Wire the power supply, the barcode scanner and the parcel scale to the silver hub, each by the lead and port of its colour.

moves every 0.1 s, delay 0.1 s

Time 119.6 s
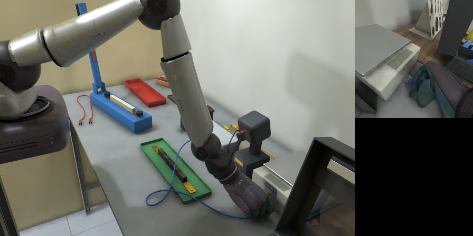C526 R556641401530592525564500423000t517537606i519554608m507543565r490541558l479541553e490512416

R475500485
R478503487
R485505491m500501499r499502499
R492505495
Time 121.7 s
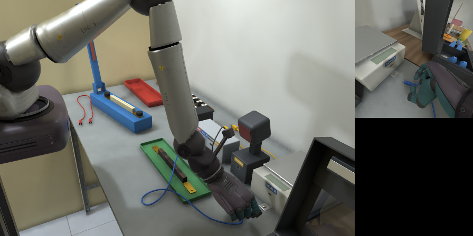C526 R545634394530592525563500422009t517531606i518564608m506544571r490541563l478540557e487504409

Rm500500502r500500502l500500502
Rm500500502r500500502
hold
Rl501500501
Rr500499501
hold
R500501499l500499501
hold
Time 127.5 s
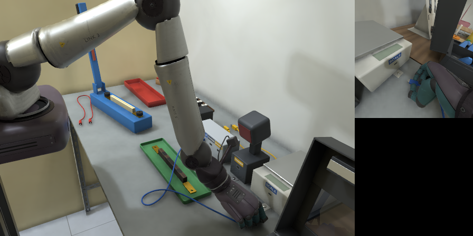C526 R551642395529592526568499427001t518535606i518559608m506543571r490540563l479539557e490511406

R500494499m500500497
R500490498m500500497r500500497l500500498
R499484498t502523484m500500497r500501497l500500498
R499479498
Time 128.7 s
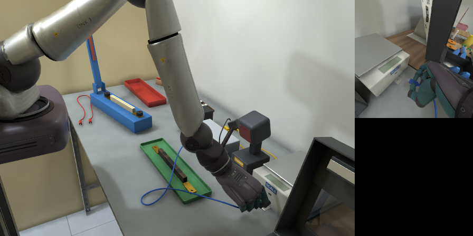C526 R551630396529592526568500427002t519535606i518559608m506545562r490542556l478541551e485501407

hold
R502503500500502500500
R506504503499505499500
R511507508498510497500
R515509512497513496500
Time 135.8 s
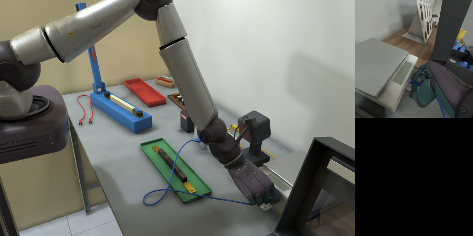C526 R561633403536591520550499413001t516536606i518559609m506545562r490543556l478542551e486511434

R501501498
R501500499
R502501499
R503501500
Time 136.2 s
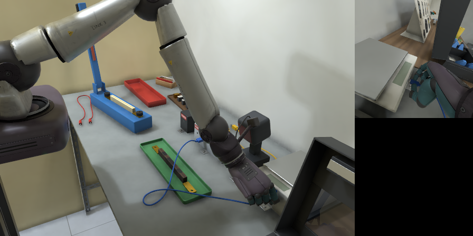C526 R561633403536591520549500413001t516536606i518559609m506545562r490543556l478542551e486511435

R503501501
R504500502
R504500502
R504501502
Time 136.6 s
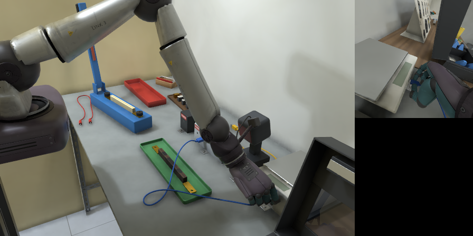C526 R562633402536591520548500412001t514536606i518559609m506545562r490543556l478542551e486512436

R504501503
hold
R501500501t508521486
R499499500
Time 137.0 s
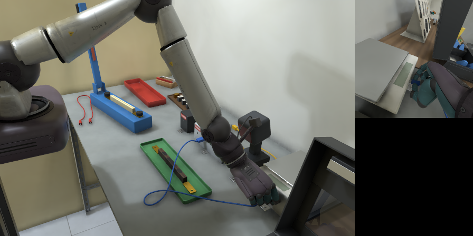C526 R562633403536591520548500412000t514537605i518558608m506545562r490543556l478542551e486513436

hold
hold
hold
hold
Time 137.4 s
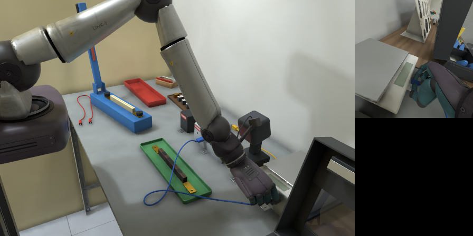C526 R562633403536591520548500412000t516537605i518558609m506545562r490543556l478542551e486512436

hold
hold
Rt505515492i504484489
Rt501504498i501495498
Rt500498500i500501500
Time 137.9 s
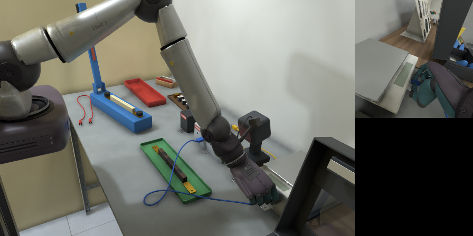C526 R562633403536591520548500412000t516537605i518559609m506545562r490543556l478542551e486512436

Rt500496502i500503500
Rt501495501i500504499
Rt500496500i500502499
Rt500499499
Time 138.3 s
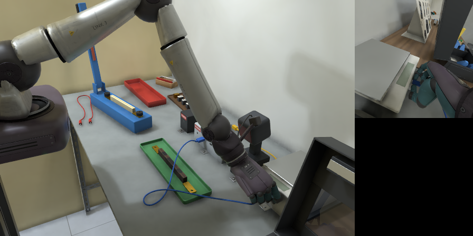C526 R563633404536591520549500413008t516532606i518563608m506545562r490543556l478542551e485512437

hold
R497501496
R495502494500501502500i500501500m500499503r500499502l500499501
R491503492501501504500t501499501m500499507r500500504l501498505
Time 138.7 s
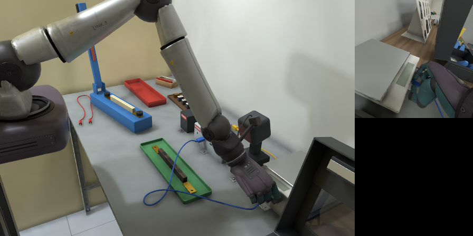C526 R562633403535592520548500412007t516532605i518563608m506544564r490542557l478542552e485512437

R487503489501501507500i500500499m500498507r500498506l501499503
R485503487502501508500m500499507r500499503l501498505
R486503488502501508500i500499500m500500505r500500502l500500503
R488503490502501506500t501499500m500501504r500500502l500500502
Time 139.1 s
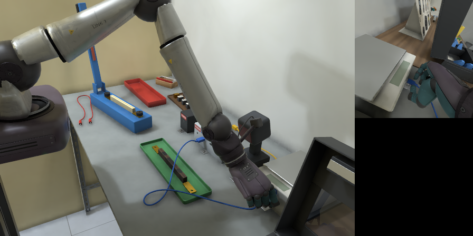C526 R559633401528594521547505412007t517531606i518563608m506543572r490541562l478540557e485512438

R492502493501500504500l500500502
Rr500500502
Rr500500502
Rl501500501
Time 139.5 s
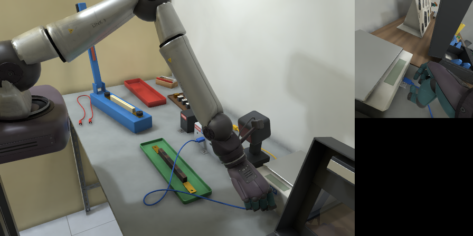C526 R557633400525594522547508412008t517531606i518563608m506544574r490541565l478540559e485512439

hold
Rt500502500i500497500r500499501l501499501
R497502497t500505500i500495500r500499501
R497503497i501495500
R497503497500500499500i501494499
Ri501494500
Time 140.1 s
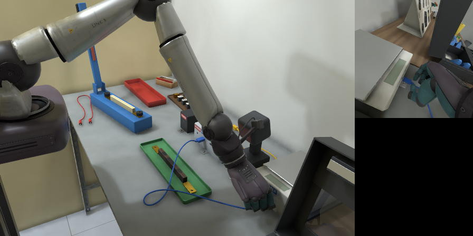C526 R557633400525594521547507412002t517535606i518559608m506544574r490540566l479539560e485512438

R497502499t500501500i500495500
R496502501t500497500i500495500
R498502502t500501499i500498498
R501501502t500499500i500498499
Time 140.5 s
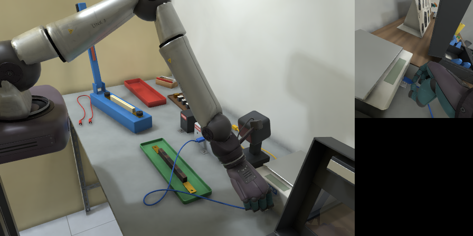C526 R557634400526594521547507412000t517535606i519553608m506544574r490540566l479539560e485512438

R504501503t500504500
R505500504t500504501
R505500504
R505500504t500504500i500499500
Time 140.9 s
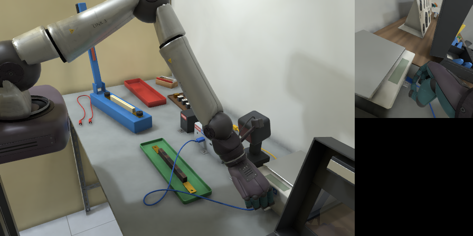C526 R558633402526594521547507412000t517538606i519552608m506544574r490540566l479539560e484514443

R504500503i500499500
Rt501505497i501495497m500500499r500500499l500501499
R496502495t501503498i501496498m500500497r500500497l501500497
R491503491t500502499i500497499m500500497
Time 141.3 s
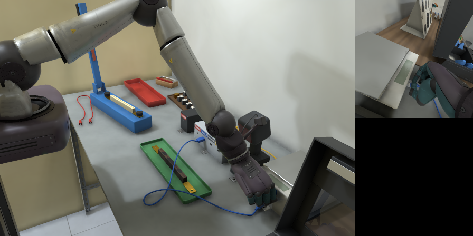C526 R560633404526594521547507412000t518540606i519551608m506543573r490540565l479539559e483516446

R488504488i500498499m500500497r500500497l500500497
R487503488t500502499m500500497r500500497
R490502491i501497499r500501498
Ri501498499l500501499
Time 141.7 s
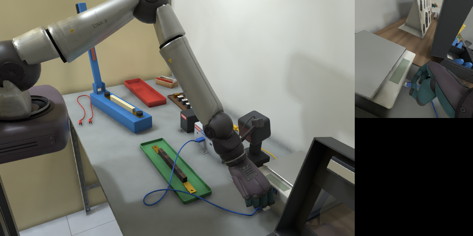C526 R557634401526594521547507412000t517540606i519551608m506544569r490541561l478539556e484512440

R499501498
R504499502
R506498503
hold
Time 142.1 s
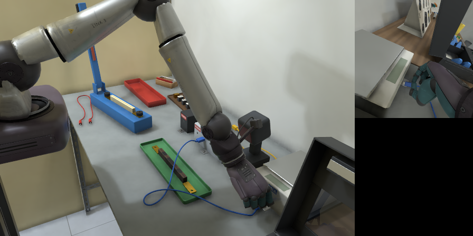C526 R558633401526594521547507412000t517540606i520551608m506544568r490541561l478540555e484513442

R498500497
R493502493t501501499
hold
R494503494
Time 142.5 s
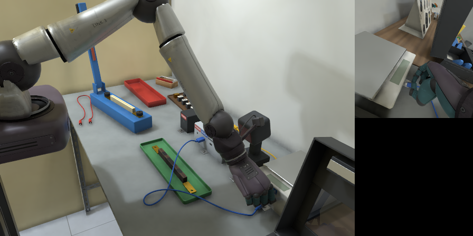C526 R558633401526594521547507412000t518540606i520551608m506544568r490541561l478540555e484512441

Rt500502499
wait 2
Ri500499499
Rt500498499i499503499m500500502r500500501l501500501
Rt500494500i499509500m500500504r500499503l500500502
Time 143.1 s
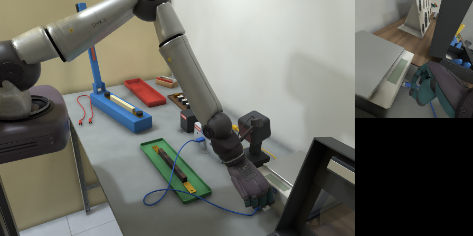C526 R557633401526594521547507412000t518539606i520552607m506544569r490541561l478540555e484512440

Rt500492500i499511500m500500506r500499505l500500503
Ri499509501m500500502r500499503l500500502
Rm500500502r500500502l500500502
R497502497499500500500i499501500r500500501
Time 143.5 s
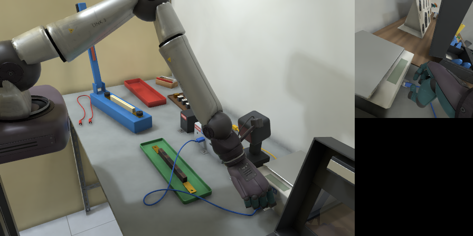C526 R557633401526594521547507412006t517532606i519562608m506543573r490540565l478540558e484512440

R496503496498498499500
R496504496496495497500i500499500l501499501
R495505495494493495500i500499500
R495505494493491494500
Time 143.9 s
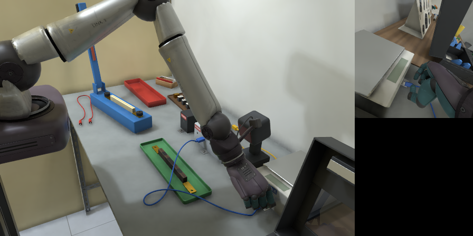C526 R557633400528594519551502414007t517531606i518562608m506543574r490540566l479539560e485510435

R495506495492490494500
R496506495492490493500
R496507496492491494500
R496510496494492495500
